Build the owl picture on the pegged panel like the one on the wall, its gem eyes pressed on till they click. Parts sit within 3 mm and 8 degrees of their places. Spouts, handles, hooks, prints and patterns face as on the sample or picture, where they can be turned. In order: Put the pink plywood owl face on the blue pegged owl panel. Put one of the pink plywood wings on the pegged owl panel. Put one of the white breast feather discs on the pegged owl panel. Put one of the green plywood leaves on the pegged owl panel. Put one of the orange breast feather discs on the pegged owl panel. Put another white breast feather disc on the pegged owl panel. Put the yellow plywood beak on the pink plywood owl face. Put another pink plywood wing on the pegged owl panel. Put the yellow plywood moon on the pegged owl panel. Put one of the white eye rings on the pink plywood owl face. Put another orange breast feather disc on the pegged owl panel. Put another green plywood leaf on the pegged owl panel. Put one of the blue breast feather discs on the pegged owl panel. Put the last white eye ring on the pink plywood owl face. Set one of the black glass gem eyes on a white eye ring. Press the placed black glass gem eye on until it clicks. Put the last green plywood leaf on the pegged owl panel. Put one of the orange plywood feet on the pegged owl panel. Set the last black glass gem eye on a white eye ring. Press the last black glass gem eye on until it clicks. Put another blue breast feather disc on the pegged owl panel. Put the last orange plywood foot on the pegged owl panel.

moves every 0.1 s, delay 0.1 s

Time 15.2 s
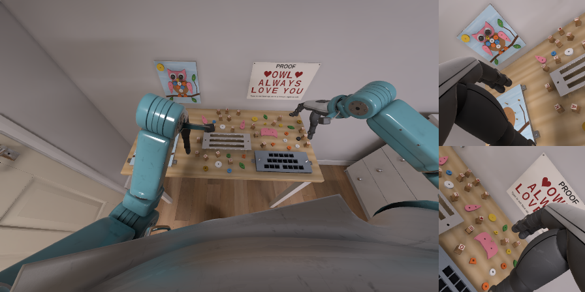C556 R576608342500600500481500598096t515488623i521606624m504606625e620573258 L468599321500600500520500402096t515512623i521394624m504394625e443603257 E489556

hold
R500499500 L495499499500501500500e492500501
R500497500 L487499498500503500500e481500502
R500494500 L474497497500506500500e469500501
R499492500 L461496495500509500500e453498499
R499490500 L450495493500511500500e434493495
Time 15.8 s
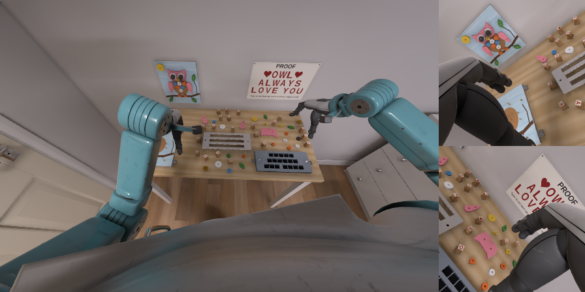C556 R576606342500600500481500598096t515488623i521606624m504606625e620572258 L461598320500600500514500401096t515512623i521394624m504394625e436603258 E489556

R500489500 L443494490500512500500e429490488
R500490500 L439493486500511500500e435489479
R500492500 L439493483499509500500e433483470
R500494500 L441493480499506500500e428472462
R500496500 L442493477e438472455
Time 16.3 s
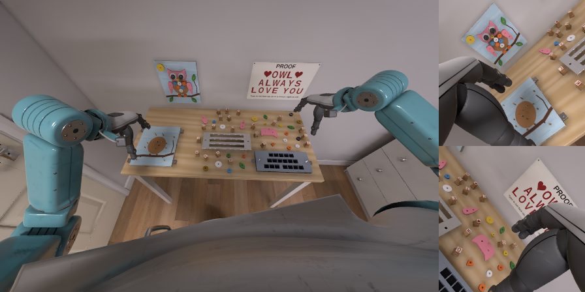C556 R576602342500600500481500598096t515488623i521606624m504606625e621570260 L430595314499600500495500400096t515512623i521394624m504394625e401597249 E489556

L443494473500499499500
L445494470500496499500
L448494466499493500500
L449494464499490501500e491494452
L450494462500488501500e501501456
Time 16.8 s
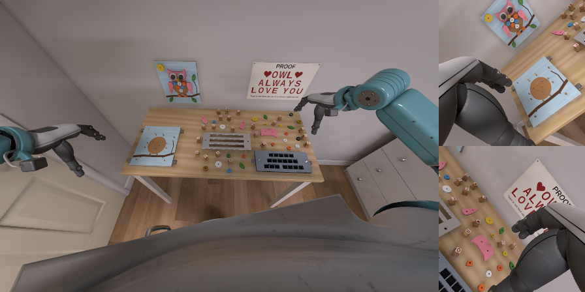C556 R576601342500600500481500598096t515488623i521606624m504606625e621569260 L398591296501600501503500400096t515512623i521394624m504394625e378586218 E489556

L451494460499486501500e507505461
L453495459499485500500e507500460
L455496459499484500500e508498461
L461496463499485500500e509500470
L469497470499487500500e507496475
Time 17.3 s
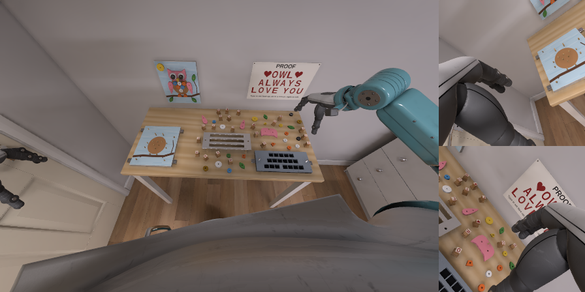C556 R576601342500600500481500598096t515488623i521606624m504606625e621569260 L376588277500600501525501403096t515512623i521394624m504394625e381587201 E489556

L479499480499491500500e503494481
L487500488499495501500e501496489
L494500494
hold
L500500500500499500500
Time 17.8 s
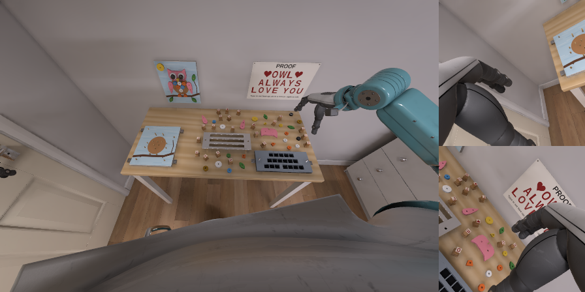C556 R576601342500600500481500598096t515488623i521606624m504606625e621569260 L368587269500600500536500407096t515512623i521394624m504394625e384585192 E489556

hold
hold
R500502500 L500502500
R500506500e500505499 L500506500e500505501
R500511500e500511499 L500511500e500511502
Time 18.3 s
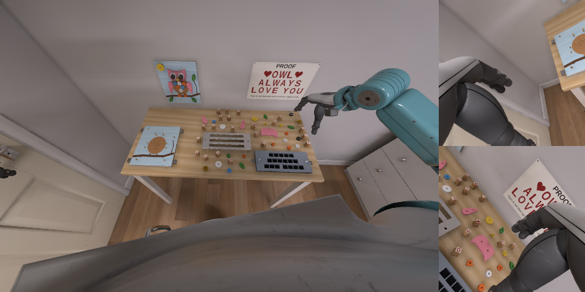C556 R576601342500600500481500598096t515488623i521606624m504606625e621569260 L368587269500600500537500407096t515512623i521394624m504394625e384585192 E489556

R500516500e500516500 L500516500e500517503
R500520500e500520500 L500520501e500521502
R500524500e500524500 L500524501e502524502
R500528500e499526499 L500528500e504526500
R500527500e499526499 L500527500499500500500e504525500
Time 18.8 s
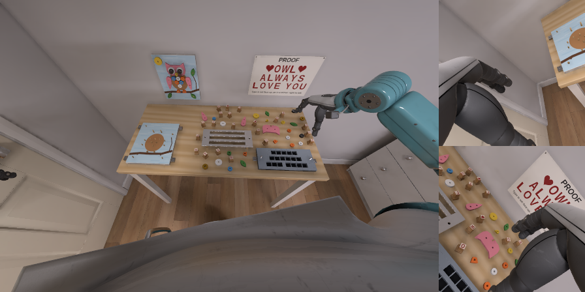C556 R576602340500600500481500598096t515488623i521606624m504606625e621570258 L369588267500600500537500407096t515512623i521394624m504394625e385587191 E489556

R500524500e499523500 L500524500e502523501
R500520501e500521501 L500520500e501521502
R500520501e500521501 L500520500e501521501
R500520500e500521501 L500519500e501521501
R500521500e499522500 L500521500e502522501
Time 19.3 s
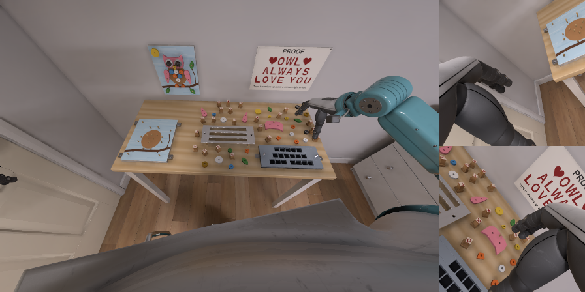C556 R577603338500600500481500598096t515488623i521606624m504606625e621570256 L369589265500600499537499407096t515512623i521394624m504394625e387586189 E489556

R500521500e499522500 L500521500e502521501
R500520500e499522501 L500520500e501520501
R500520500e499522501 L500520500e501521501
R500520500e499522501 L500520500e501521502
R500520500e499522501 L500520501e501521502
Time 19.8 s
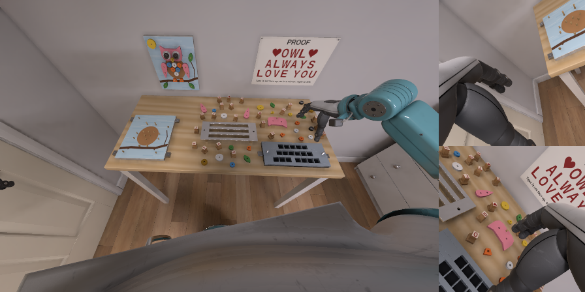C556 R577603335500600500481500598096t515488623i521606624m504606625e621570253 L370589262500600499537499407096t515512623i521394624m504394625e388586187 E489556

R500521500e499523500 L500520501e501521502
R500521500e499523500 L500520500e502522501
R500521500e498524500 L500521500e503522501
R500519500e498523501 L500520500e502521501
R500519500e498523501 L500520500e502521501
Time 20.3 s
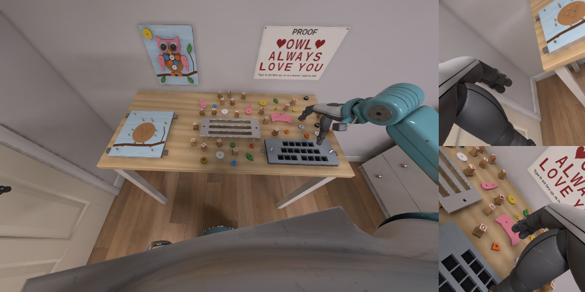C556 R578603332500600500481500598096t515488623i521606624m504606625e621572249 L371589259500600499537499407096t515512623i521394624m504394625e390587184 E489556

R500520500e498524500 L500520500e502521501
R500520499e498524500 L500519500e502520501
R500517499e498523501 L500516499e500519501
R500512500e499521502 L500512499e498517502
R500506500e499514502 L500508500e499510501
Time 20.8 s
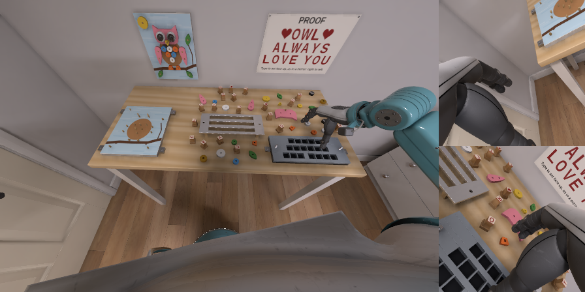C556 R579601327500600500481500598096t515488623i521606624m504606625e621573245 L371587255500600499537500407096t515512623i521394624m504394625e391586181 E489556

L500503500501500500500e500503500
L500500499e501500499
Le501500500
hold
hold
B501501500
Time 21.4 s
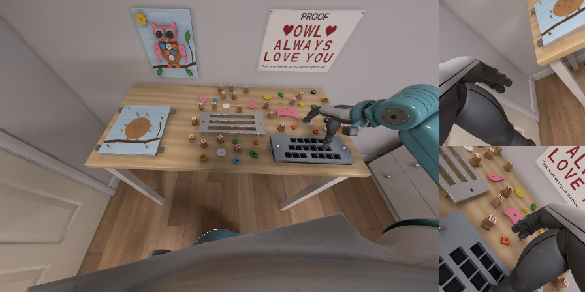C556 R579600326500600500481500598096t515488623i521606624m504606625e621575245 L372586254500600500537500407096t515512623i521394624m504394625e391587180 E489556

B507505502
B516511504
B525517505
B533523507
B540528509
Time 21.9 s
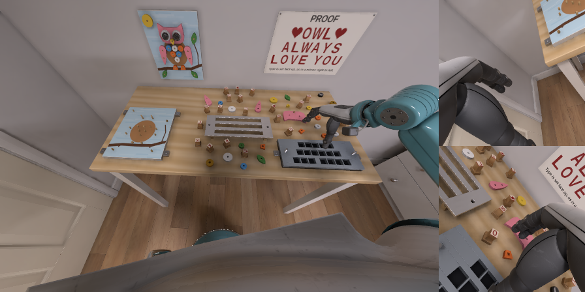C556 R579600326500600500481500598096t515488623i521606624m504606625e623575243 L371586254500600500537500407096t515512623i521394624m504394625e393587179 E489556

B546532510
B550535511
B553537512
B553538512
B552537512
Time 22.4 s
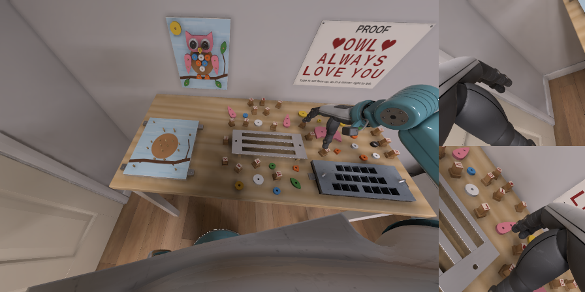C556 R579600326500600500481500598096t515488623i521606624m504606625e624575242 L371586254500600500537500407096t515512623i521394624m504394625e394587178 E489556

B550535511
B546532510
B540528509
B533524508
B526518506
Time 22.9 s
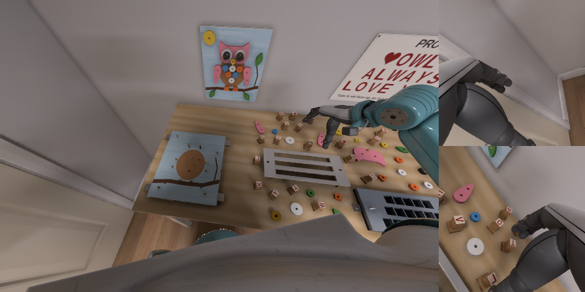C556 R579600326500600500481500598096t515488623i521606624m504606625e623575243 L372586254500600500537500407096t515512623i521394624m504394625e393587179 E489556

B517512504
B508506502
hold
hold
hold
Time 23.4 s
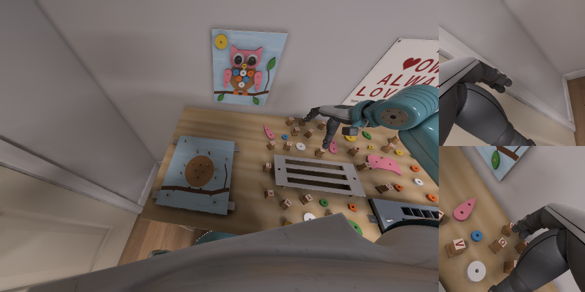C556 R579600326500600500481500598096t515488623i521606624m504606625e621575245 L371586254500600500537500407096t515512623i521394624m504394625e391587180 E489556

hold
hold
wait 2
E488497
E462491
E429483
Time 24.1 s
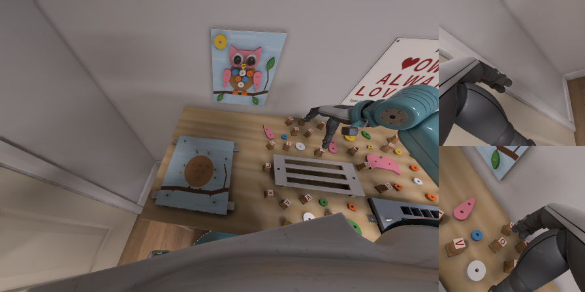C556 R578600327500600500480500598096t515488623i521606624m504606625e621575246 L371586252500600500537500407096t515512623i521394624m504394625e392587179 E488556

E405477
E399476
E414480
E445487
hold
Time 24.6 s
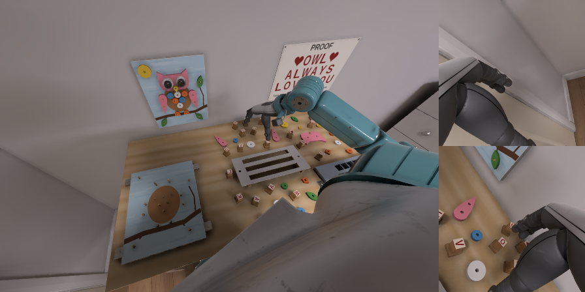C550 R527602352500600500439500579096t515488623i521606624m504606625e601577297 L373589195500600500574500433096t515512623i521394624m504394625e423589138 E462550

hold
hold
hold
hold
hold
R507500502500501500500t500502501i500498501m500497500
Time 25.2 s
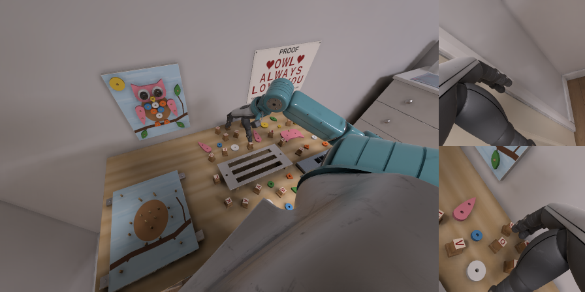C548 R515603354500600500432500573096t515488623i521606624m504606625e594578306 L377589183500600500580500440096t515512623i521394624m504394625e432590131 E457549

R516500505500503500500t500508501i500492501m500492500
R528500509500505500500t500511501i500489501m500488500
R538500512500507500500t500512500i500487500m500488500
R547501515500509500500t500509500i500493500m500494500
R553501517500510500500t500509501i500495501m500497500
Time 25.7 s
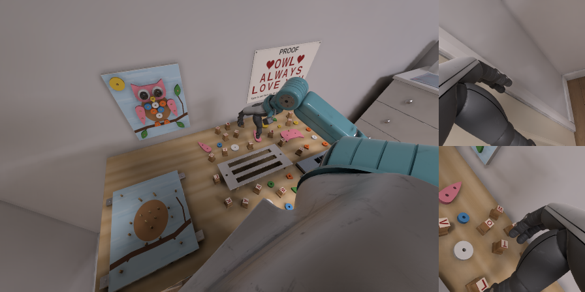C548 R528603358499600500438500579078t515500624i521592625m504594625e596581300 L377589183500600500580500440096t515512623i521394624m504394625e432590131 E457549

R555500517500510499500t500503500i500498500m500498500
R555500517500510499500t500504500m500499500
R555500518500510499500t501516499i500491500m500495500
R555500518500511499500t499500500i500499500m500498500
R555500518501511499500t500497500m500497500
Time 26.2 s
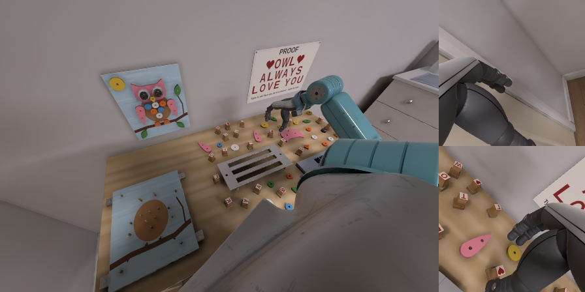C548 R558603367499600500454500589060t516513624i521585626m504590625e600583289 L377589183500600500580500440096t515512623i521394624m504394625e432590131 E457549

R554503517501510499500
R550512515500509500500
R543521514500508500500
R528527510500506499500t500499500
R514527505
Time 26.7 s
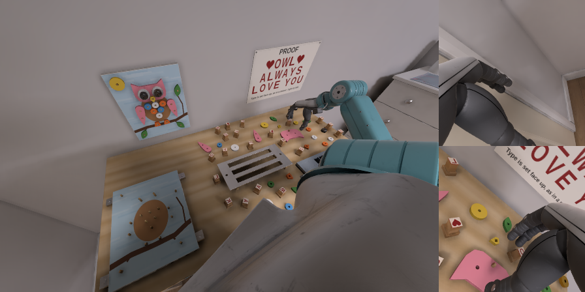C548 R583609375499600500469500595067t515506624i521588626m504588625e600584286 L377589183500600500580500440096t515512623i521394624m504394625e432590131 E457549

R505520501
R501512500
hold
hold
hold
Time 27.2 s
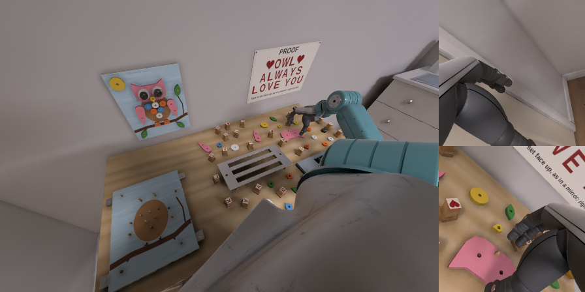C548 R585616376500600500470500596067t515506625i521588626m504588625e599586285 L377589183500600500580500440096t515512623i521394624m504394625e432590131 E457549

R498506503
R497514506
R497522506
R498525503
R499520501
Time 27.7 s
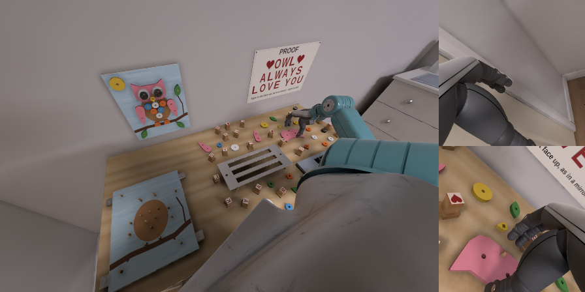C548 R584623378500600500470500596067t515506625i521588626m504588625e598587286 L377589183500600500580500440096t515512623i521394624m504394625e432590131 E457549

R500512500501500500500
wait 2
R500501500t500502500i500498500m500497500
Rt500504500i500496500m500495500
hold
Rt500505500i500496500m500495500
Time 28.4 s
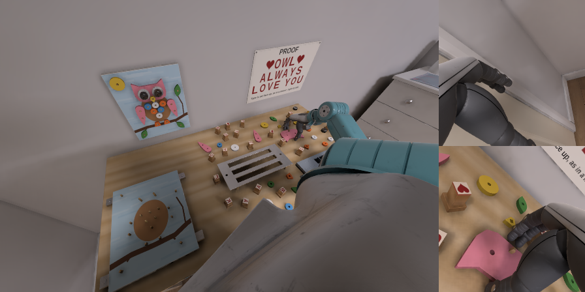C548 R584627378500600500470500596065t515506624i521586626m504586625e596589285 L377589183500600500580500440096t515512623i521394624m504394625e432590131 E457549

Ri500496500m500495500
Rt500505500i500496500m500495500
Ri500495500m500495500
Rt500505500i500495500m500495500
Rt500499500i500495500m499500500
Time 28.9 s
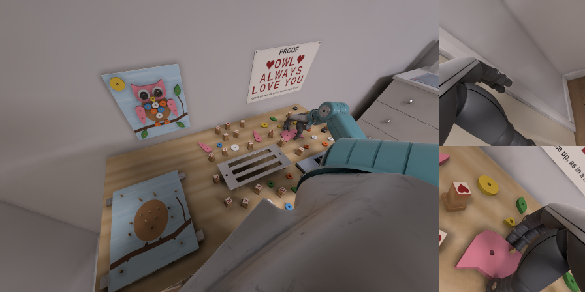C548 R584627378500600500470500596056t515510624i521581626m504579625e596589285 L377589183500600500580500440096t515512623i521394624m504394625e432590131 E457549

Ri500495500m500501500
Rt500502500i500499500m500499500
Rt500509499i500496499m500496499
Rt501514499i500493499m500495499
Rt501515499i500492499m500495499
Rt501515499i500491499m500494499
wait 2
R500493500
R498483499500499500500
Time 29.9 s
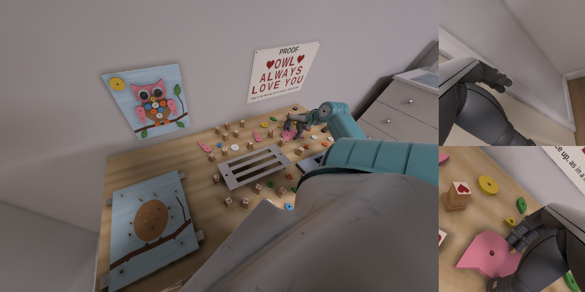C548 R584627378500600500470500596052t515511624i521577625m504578625e596589285 L377589183500600500580500440096t515512623i521394624m504394625e432590131 E457549

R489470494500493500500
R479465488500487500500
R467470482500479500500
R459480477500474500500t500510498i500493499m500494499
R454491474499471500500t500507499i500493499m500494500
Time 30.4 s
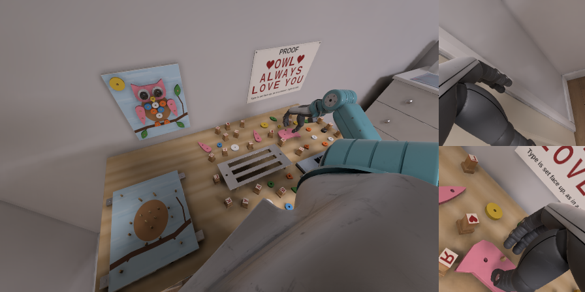C548 R576614374500600501454499589032t516524623i521569624m504573624e599585285 L377589183500600500580500440096t515512623i521394624m504394625e432590131 E457549

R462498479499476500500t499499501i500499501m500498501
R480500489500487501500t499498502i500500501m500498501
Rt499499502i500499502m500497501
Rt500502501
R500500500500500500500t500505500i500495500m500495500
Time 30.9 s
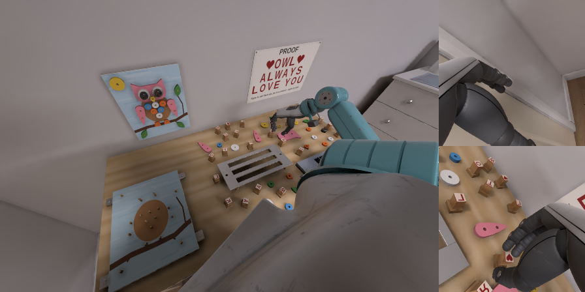C548 R561611365500600501428500569025t515526624i521566625m504567625e600585285 L377589183500600500580500440096t515512623i521394624m504394625e432590131 E457549

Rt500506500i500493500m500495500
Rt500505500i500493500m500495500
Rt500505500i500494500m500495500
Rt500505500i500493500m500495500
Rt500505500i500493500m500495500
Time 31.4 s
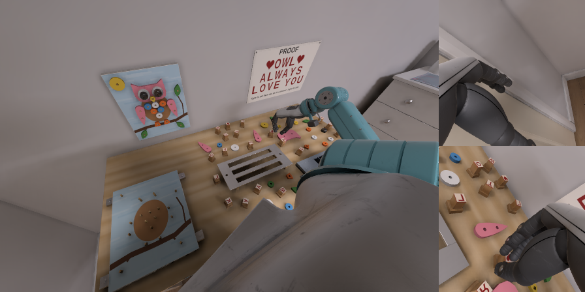C548 R561611365500600501428500569011t515533625i521557626m504560625e600585285 L377589183500600500580500440096t515512623i521394624m504394625e432590131 E457549

Rt500505500m500495500
R502500501500501500500t500495500i500508499m500505500
R505500503500503500500t500489500i500515501m500512500
R510500505500507500500t500483500i500521500m500516500
R516500508500511500500t500481500i500521500m500517500
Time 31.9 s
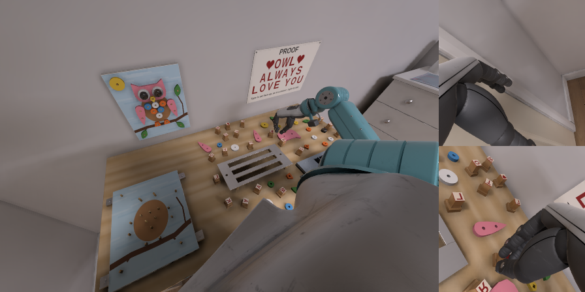C548 R562611366500600501429500571011t515534625i521558626m504560625e600585285 L377589183500600500580500440096t515512623i521394624m504394625e432590131 E457549

R522500510500514500500t500481500i500520499m500518500
R526500513500516500500t500483500i500517499m500517500
R527500514499518500500
R527501514500518500500
R523504512500515500500
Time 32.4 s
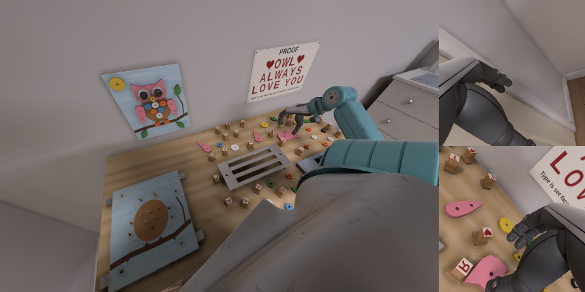C548 R574612371500600500450500587063t515508625i521586625m504586626e600585285 L377589183500600500580500440096t515512623i521394624m504394625e432590131 E457549

R515511507500510500500
R508513504500506499500
R503510502
R501505500
hold
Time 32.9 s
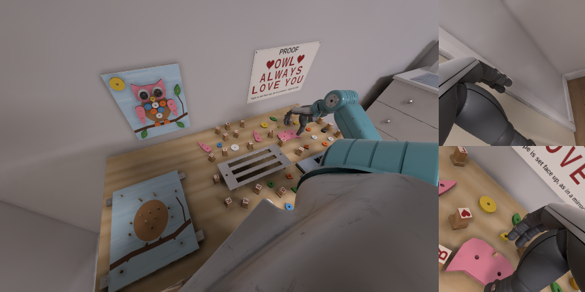C548 R581616375500600500465500594067t515506625i521588625m504587625e599586285 L377589183500600500580500440096t515512623i521394624m504394625e432590131 E457549

R500501500
hold
hold
R498506502500499501500
R496514504
R496522504500499500500
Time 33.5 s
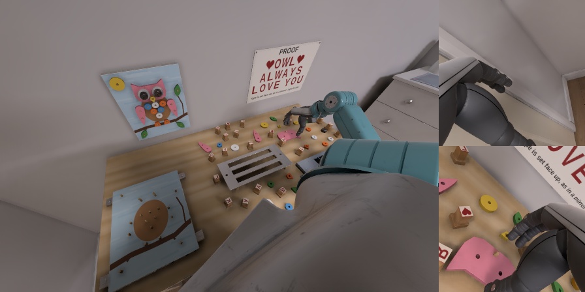C548 R581618376500600500465500594067t515506625i521588625m504587625e598587285 L377589183500600500580500440096t515512623i521394624m504394625e432590131 E457549

R498525502
R499520500500499500500
R500512500
hold
hold
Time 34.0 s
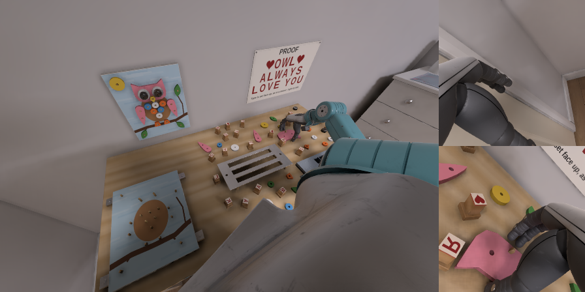C548 R580627376500600500463500593067t515506625i521588625m504587625e596589285 L377589183500600500580500440096t515512623i521394624m504394625e432590131 E457549

hold
Rt500503499i500495500m500495500
hold
Rt500504500i500495500
Rt500505500i500495500m500495500
Rt500506500i500495500m500495500
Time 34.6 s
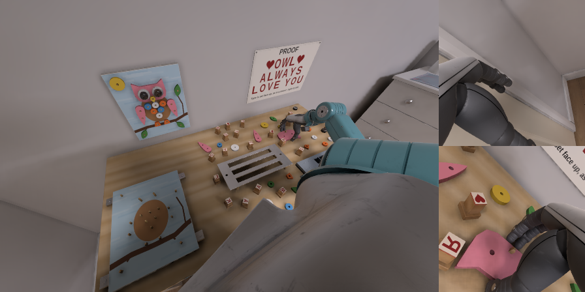C548 R580627376500600500463500593060t516509624i521582625m504584625e596589284 L377589183500600500580500440096t515512623i521394624m504394625e432590131 E457549

Ri500495500m500495500
Rt499500500i500499500m500495500
Rt499500500m501500500
Rt500506500i500497500m500499500
Rt501512499i500494499m500498499
Rt501516498i500491499m500496499
Rt501514499
Rt501514498i500491499m500495499
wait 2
R500493500
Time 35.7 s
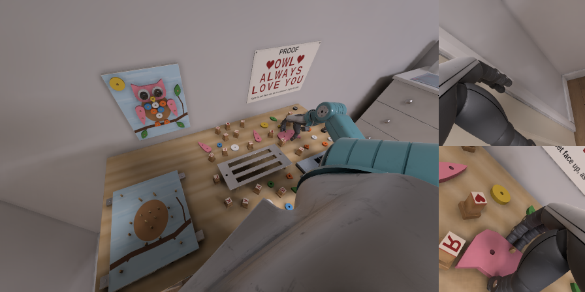C548 R580627376500600500463500593052t516513624i521579625m504580625e596589284 L377589183500600500580500440096t515512623i521394624m504394625e432590131 E457549

R500483500
R499467501
R497458500500498500500
R486459497500488500500
R475467493500478500500
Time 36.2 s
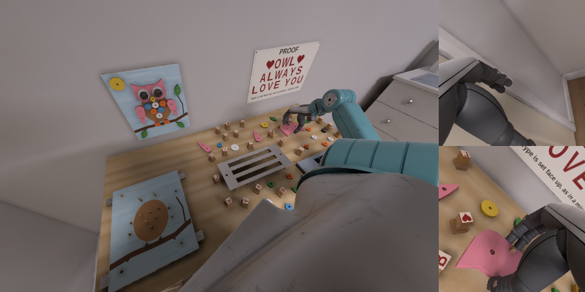C548 R577612376500600500457500590052t516513624i521579625m504580625e599584288 L377589183500600500580500440096t515512623i521394624m504394625e432590131 E457549

R469480492500473500500
R467491491500471500500
R466497491500471500500
R466499491500471500500
R467500491500471500500
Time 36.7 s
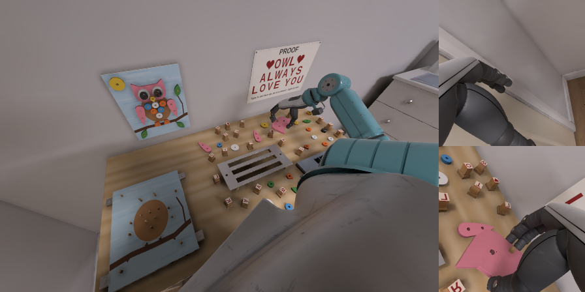C548 R562606372500600500421500561052t516513624i521579625m504580625e600580293 L377589183500600500580500440096t515512623i521394624m504394625e432590131 E457549

R467500490499471501500
R466500490499471501500
R465500490500471500500
R465500489500471500500
R465500488500471500500
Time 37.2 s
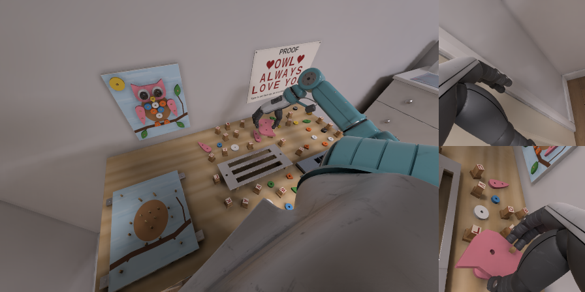C548 R544606366500600500401500512052t516513624i521579625m504580625e597575303 L377589183500600500580500440096t515512623i521394624m504394625e432590131 E457549

R464500488500471501500
R464500488500472501500
R465499487500473501500
R466499487500473500500
R465500486500473500500
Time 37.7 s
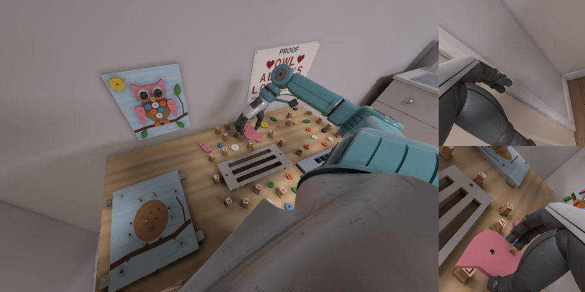C548 R525606359500600500408500460052t516513624i521579625m504580625e591566317 L377589183500600500580500440096t515512623i521394624m504394625e432590131 E457549

R464501485499473501500
R461500482499473501500
R458499481500472500500
R456499479501472500500
R455499477500472501500e453506516
